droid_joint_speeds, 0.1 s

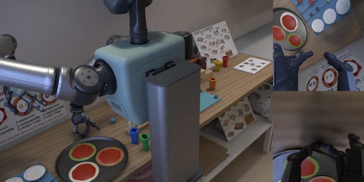R joints 86 -9 -123 71 -58 5 -98, 495 75 24, 1 -1 -100, 2 -100 1, 9, tips 0 -16 144, 23 85 141, 0 12 146, -23 86 141. L joints 132 57 -127 113 -81 19 10, 477 351 309, 1 0 -100, 64 76 0, 30, tips 0 24 145, 23 -101 131, 0 -23 146, -23 -102 129. Torso joints 868. Base. Camera -709 655 949, 69 -56 -47, -66 -75 -8

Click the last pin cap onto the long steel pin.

[0.09, 0.03, 0.06, 0.09, -0.06, 0.03, 0.03, 1.00, 0.000, -0.010, 0.010, 0.000, 0.005, -0.011, 0.000, 0.021, 0.010, 0.000, 0.019, -0.012, 0.00, 0.00, 0.00, 0.00, 0.00, 0.00, 0.00, 0.76, 0.000, 0.000, 0.000, 0.000, 0.000, 0.000, 0.000, 0.000, 0.000, 0.000, 0.000, 0.000, 0.000, 0.000, 0.000, 0.00]
